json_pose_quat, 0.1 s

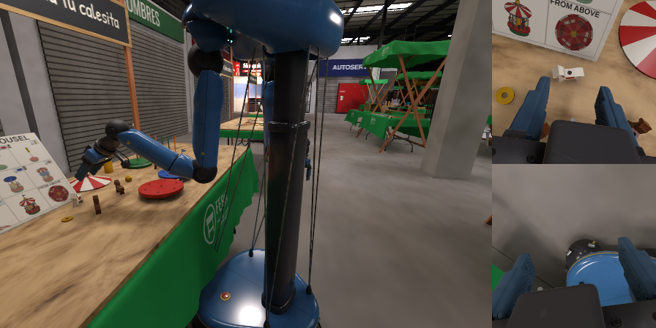R 42 -563 675, 0 0 -100, -98 18 0, 94. L 458 477 892, 59 33 -73, 49 -87 1, 52. Base. Camera -483 771 1168, 56 -78 -28, -81 -59 1
{"right": {"position": [0.042, -0.563, 0.675], "rotation": [0.002, 0.641, -0.768, 0.001], "gripper": 0.094}, "left": {"position": [0.458, 0.477, 0.892], "rotation": [0.091, -0.900, -0.239, -0.354], "gripper": 0.052}, "base": [0.000, 0.000, 0.000]}

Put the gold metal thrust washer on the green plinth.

{"left": {"position": [0.428, 0.513, 0.862], "rotation": [0.094, -0.899, -0.240, -0.354]}}
